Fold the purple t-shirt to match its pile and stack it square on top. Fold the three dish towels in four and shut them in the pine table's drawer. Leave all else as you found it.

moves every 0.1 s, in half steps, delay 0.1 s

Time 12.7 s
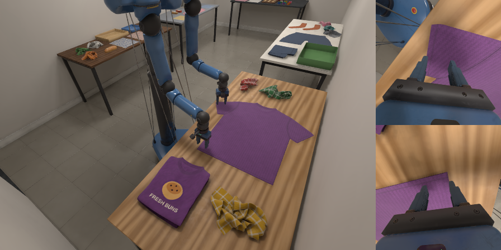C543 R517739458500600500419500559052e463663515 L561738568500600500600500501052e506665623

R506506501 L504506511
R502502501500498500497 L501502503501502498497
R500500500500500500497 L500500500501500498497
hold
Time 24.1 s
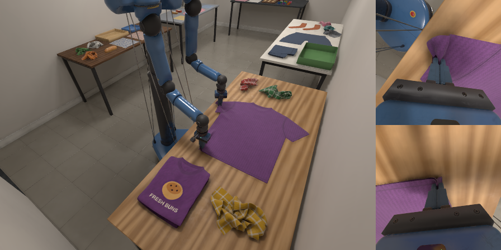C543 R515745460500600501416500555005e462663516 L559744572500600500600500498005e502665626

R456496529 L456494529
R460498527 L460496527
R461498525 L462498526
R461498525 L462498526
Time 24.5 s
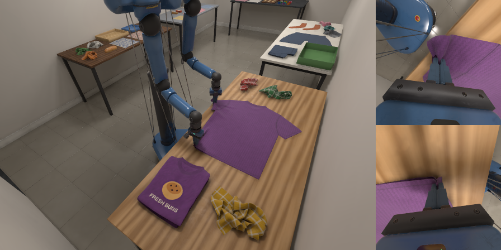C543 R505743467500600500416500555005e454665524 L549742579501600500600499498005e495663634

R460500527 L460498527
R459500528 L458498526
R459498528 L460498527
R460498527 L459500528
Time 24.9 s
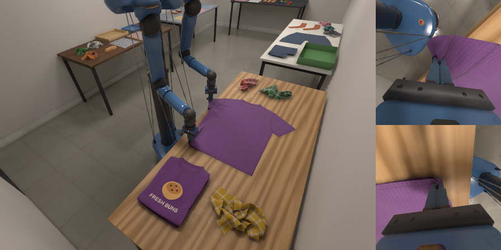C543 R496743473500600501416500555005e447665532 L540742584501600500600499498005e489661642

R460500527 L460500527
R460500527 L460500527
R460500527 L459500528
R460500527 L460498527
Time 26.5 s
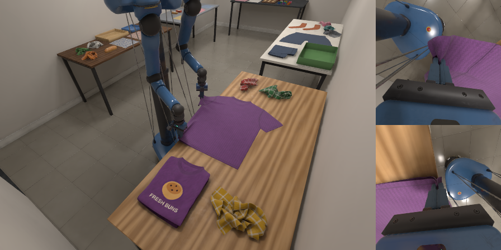C543 R480743484500600501416500555005e437663548 L524741595500600500600500498005e484653659

hold
hold
R501494498499500502500 L504488497500504500500
R504490496501500503500 L510472494500508500500
R507486495504500506500 L517460488500510500500
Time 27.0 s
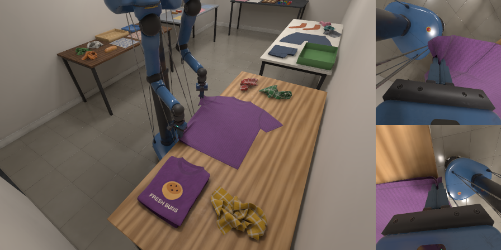C543 R480742483500600500416499555005e437663548 L524740595500600500600500496005e484653658

R509482491504500506500 L523452485500512500500
R512480490504500506500 L527452482502512501500
R512480490505500507500 L527454482502514501500
R513482491504500509500 L530456481500514500500
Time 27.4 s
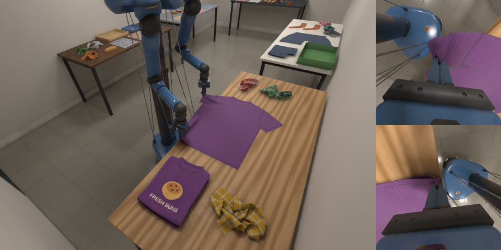C543 R482738481494600503416494555005e440664542 L529729591500600500599500486005e483655654

R513484491504500509500 L532460480500514500500
R514484489507500508500 L533460479501518503500
R517484488507500508500 L534460477503518504500
R519484489506500510500 L537460476503518504500
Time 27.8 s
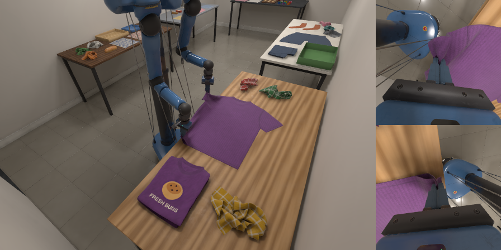C543 R485735480489599507417487554005e443665538 L535721588499600500597501476005e484658648

R520484488506500510500 L540462473503520504500
R520486488506500510500 L543466472503520504500
R520486488506500510500 L542470474503520504500
R518490487508500511500 L542474474503520504500
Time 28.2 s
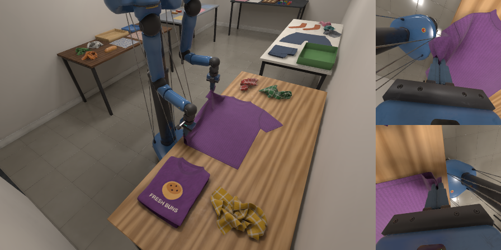C543 R490731477480597512419477553005e450665529 L546712581496600503591505460005e493663635

R517492488508500511500 L543480472503520504500
R517496488506500510500 L543492472503518504500
R517498488506500510500 L543500472503520504500
R516500490506500510500 L544506471503520504500
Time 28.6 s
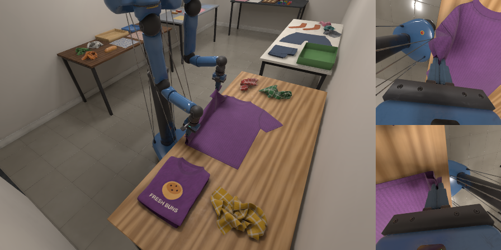C543 R494730474473595517421468552005e457664521 L555709575494600506584508446005e503665625

R516504490506500510500 L545512469504520504500
R516506490506500510500 L547518470504522504500
R516508490506500510500 L547520470503520504500
R513510491506500510500 L544522471503520504500
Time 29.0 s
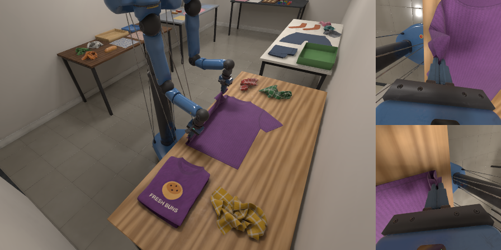C543 R497731472465591522424459550005e464662514 L566712568491599510574513434005e514665615

R511508492506500510500 L543524472504520504500
R511508492506500510500 L539526475504520504500
R510510494506500510500 L534528477503518504500
R507512495505500507500 L533534479502516501500
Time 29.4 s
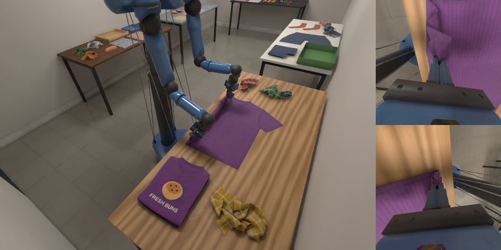C543 R500733470459587526427451548004e469660509 L574717563489598514563518425005e521663608

R506514496504500506500 L533538479502514501500
R506514496504500506500 L530544481504514502500
R504516496505500507500 L527548482504514502500
R504518496505500507500 L524548483502512501500
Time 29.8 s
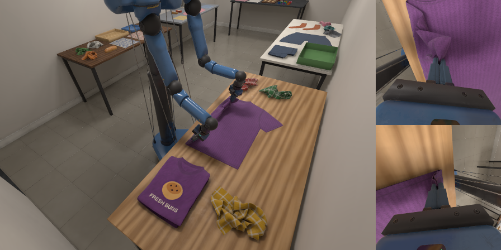C543 R501737469453583530430445546004e477656502 L582727558489598518552521418005e531660600

R504518497504500506500 L522548484502512501500
R504520497503500504500 L518550487502512501500
R503520499503500504500 L516550490502510501500
R503514499503500504500 L510540494502506501500
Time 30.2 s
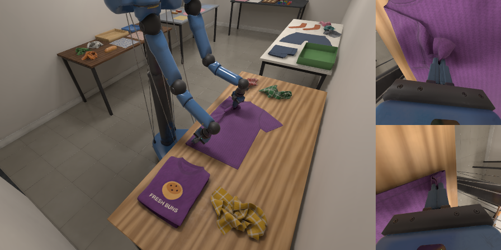C543 R502741468450580532433440544004e482652497 L586737555490597521545523414005e536657594

R503510499 L504526496500504500500
R500506500 L501514498
hold
L499498502
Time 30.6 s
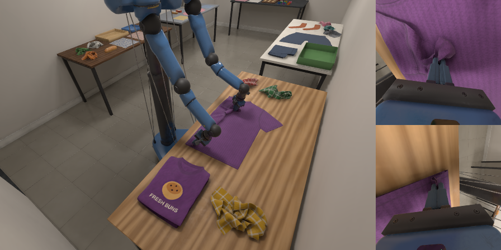C543 R503743468448579533434439543004e487648493 L588744553490597522542524413005e540654590

hold
hold
hold
hold
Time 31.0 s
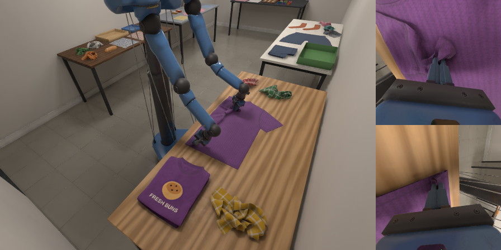C543 R502743468449579533434439543004e487648493 L588744554490597522542524413005e540654590

R502500501
hold
hold
hold
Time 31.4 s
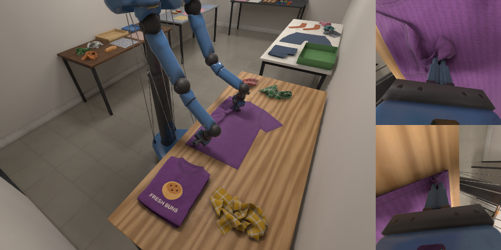C543 R503743468449579533434439543004e487648493 L588744554490597522542524413005e540654590

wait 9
R501500498499500497500 L504500497
R501500498496500494500 L507500495
R503500499492502489500 L509498491496500498500
R503500499491502487500 L510498489
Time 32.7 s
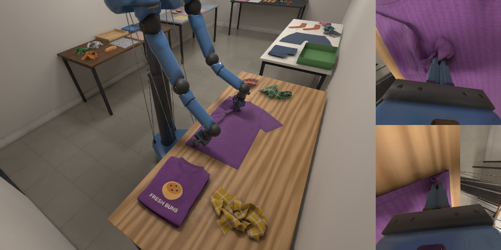C543 R503743468450581532432441544005e485650495 L588744553490597522542524413005e541653589

R501500498494500490500 L509498491496500498500
R499500497495500493500 L508498493
R501500498
hold
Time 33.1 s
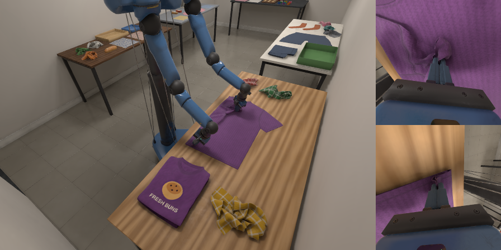C543 R503743467458586527428450548005e478655501 L590744551491598519542521412005e543652588

hold
hold
hold
R500500500498498495500 L500500500498500499500
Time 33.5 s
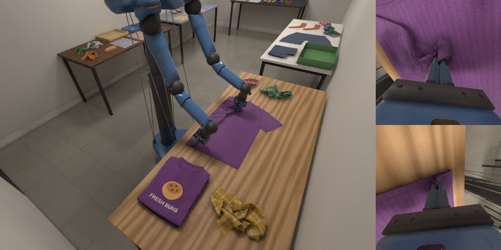C543 R503743467458586527428450548005e478655501 L591744551491598519542521412005e543652588

R500500500496498491517 L501498498498500499516
R500498500491500487500 L501496498496498498500
R501496498490500484527 L502496496496498498527
R503496499488500483500 L502494496495498497500
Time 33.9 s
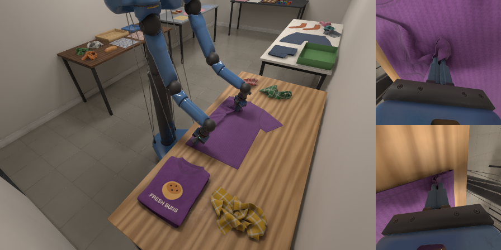C543 R504743467465591523424458549005e474658505 L591743551492598517543519412005e542653589

R506496496488500483529 L504492493493496496531
R513496493488500483500 L505494489493494496500
R520496488488500483506 L509492482494494495511
R524496483488500483500 L511490479492494494500
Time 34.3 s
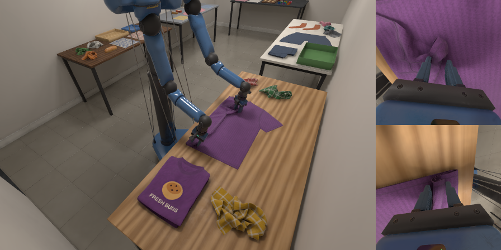C543 R506742466479597514419475553041e466662512 L592742548495599512547513413042e540654591

R527494482488500483504 L508488479491494495504
R526492484490500484500 L508488484491494495500
R523490485492500485500 L507486486491494495500
R521486486494500490500 L505482489492492494500
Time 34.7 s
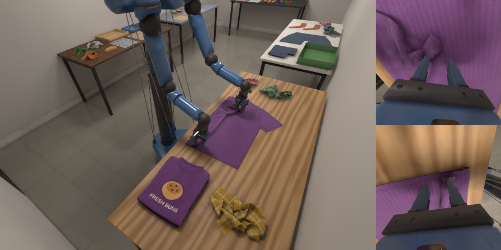C543 R512741462490599507417488554045e464662514 L594739544498600506551506414046e540654591

R518480487496500494500 L505480494494490495500
R515476488496500494500 L505478494494490495500
R513472487496500496503 L508474493494490495503
R512468486497500496500 L505472494494490495500
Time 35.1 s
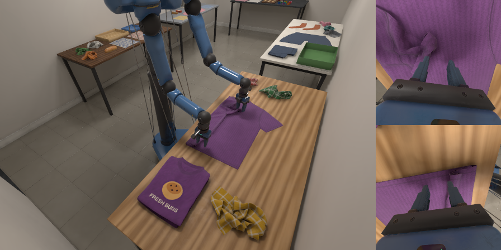C543 R515736459495600503416494554045e464662514 L595735542502600500558499418046e537656594

R513464484497500496504 L504468496495490493504
R510462485497500496500 L504466497495490493500
R509460487498500495500 L502466496494490495500
R508466488498500495500 L502470496496492496500
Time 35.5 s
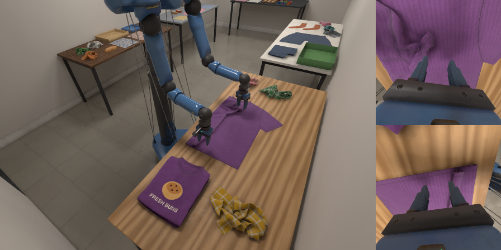C543 R518728456498600501416498554049e465662513 L596727541507600496564493423050e534658597

R504476493 L500480500497494496500
R502488496 L500490500
hold
hold
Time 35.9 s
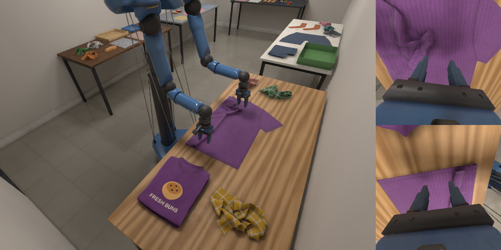C543 R519724454500600501416500554049e465662513 L597724541509599494566490426050e532659598

hold
R487500513497500496503 L491500513498502499503
R473502527495500493507 L482502527495502497507
R463506537494500490500 L473506536493504496500
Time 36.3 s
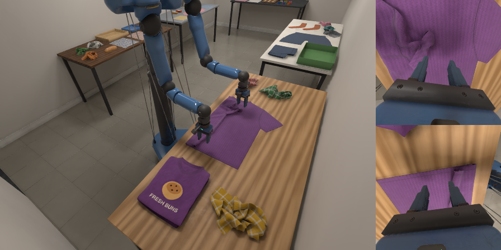C543 R517724456502600500416502554049e463663514 L595724543510599493566489425050e531659599

R459510542492500489512 L470508541493506496512
R460516540490500488500 L473514540493504496500
R467520535491500487504 L479520532491504495504
R475524528491500487500 L484526523491506495500
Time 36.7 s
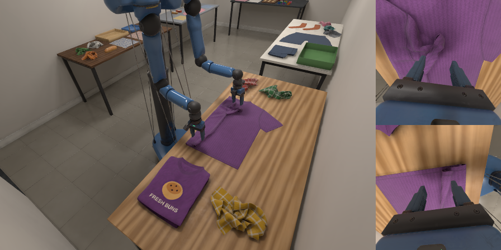C543 R509727465511599493417513554065e451665527 L589726551512598487563482424066e522663608

R481526520492500489505 L489528517493506496504
R487528512492500489500 L494528512493504496500
R495530506493500487500 L496530507493504496500
R498540504 L500540500
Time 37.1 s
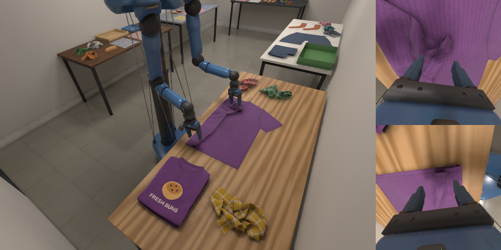C543 R505733469520597487418524553070e443665537 L587733555515597481559476423070e516665614

R503548499 L504548496
R511540492498500499500 L513540488
R518528487 L521526481
R530514481 L526514471
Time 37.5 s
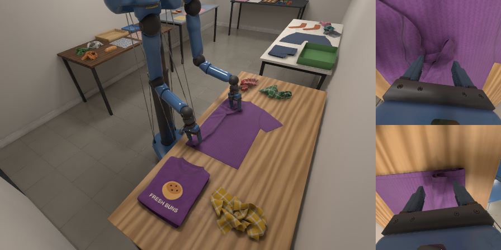C543 R506742468522596485419527552070e444665536 L589742553515597479558475423070e518664612

R539504475 L529504461
R540500473 L531500457
R538500474 L531500455
R539498475 L533500456
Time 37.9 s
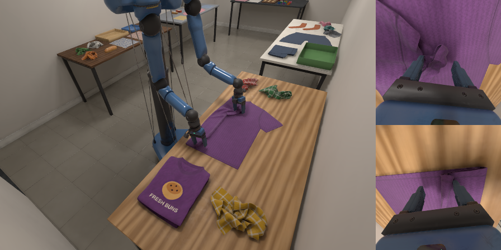C543 R515743462522596485419526552070e450665529 L596743544515597480558475423070e527662605

R539498475 L531498460
R537498476 L528498463
R533496479500502500496 L524496465498500499497
R528484480 L521484472
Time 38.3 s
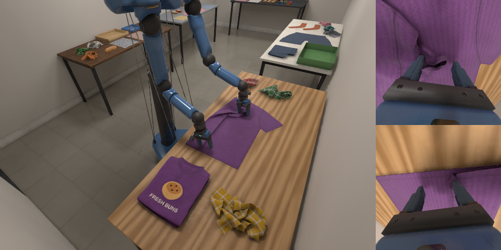C543 R524743456522596485419526553071e458664521 L603743535515597479558474423070e538656595

R521470481500500500490 L514470480500502500490
R517460484503500504500 L508462488504506502500
R516458486507500508483 L501458494506508501493
R516458486508500511500 L499458497508510502500
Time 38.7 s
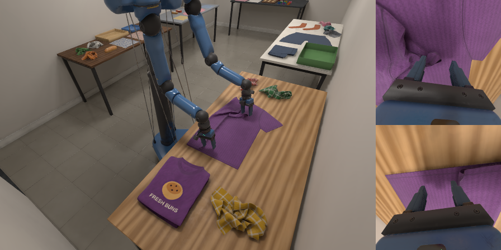C543 R528735453519597488419522554053e463663516 L605735531514597481556476420053e539655593

R514460485505500512500 L498460499509510505500
R513468488504500509500 L498466499507508504500
R508478493504500504500 L498478499505506503500
R502488496503500504500 L500488500
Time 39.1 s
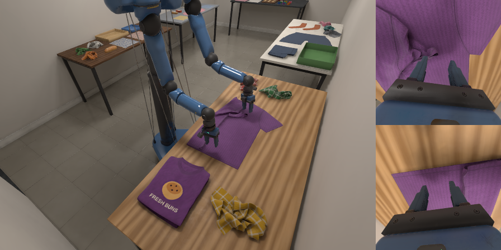C543 R531729450513599491417515554053e467661512 L605728531511598485551482416053e540654592

R500496500502500501497 L499496502502502501497
L499500502500500500500
hold
hold
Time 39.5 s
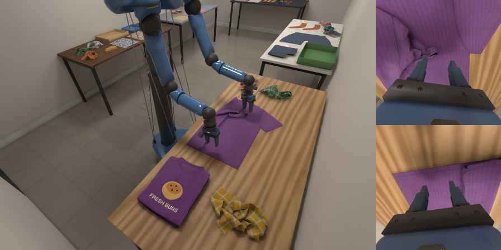C543 R531728450512599492417514554050e468661511 L605728531510598486550483415050e540654592

hold
hold
L497498501501508498500
L496498503502516496500
L496500504504522496500
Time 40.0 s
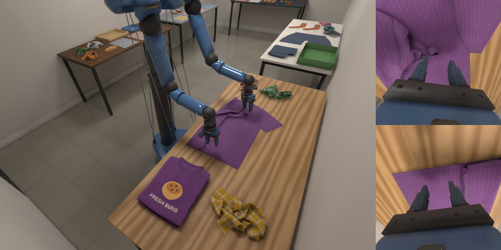C543 R531728450512599492417514554050e468661511 L605728531510598486547483413050e540654592

L495502506505526494500
L493502505505530494500
L495502506505530494500
L496502504504530493500
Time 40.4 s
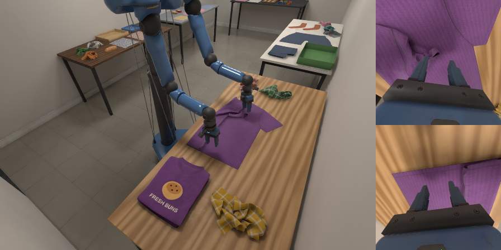C543 R531728450512599492417514554050e468661511 L603728533512598488524485404050e538655593

L496502503504530493497
L498502504505528494500
L498504504505528494500
L498506504504530493500
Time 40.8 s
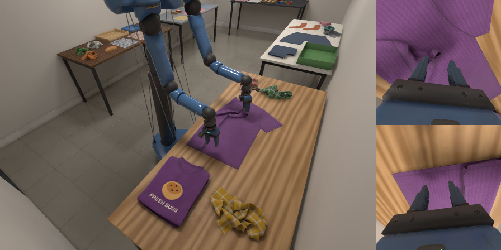C543 R531728450512599492417514554050e468661511 L603728533514598488504487401050e537656594

L499506502504530493500
L499506502505530494500
L499506502505530494500
L499506502504528493500
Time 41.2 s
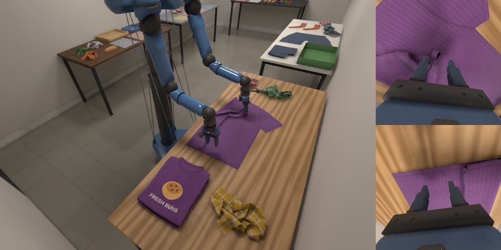C543 R531728450512599492417514554050e468661511 L603730534517598488477492403047e536657594

L500506500504528493500
L500506500505530494497
L500508500505530494500
L500510500504528493500
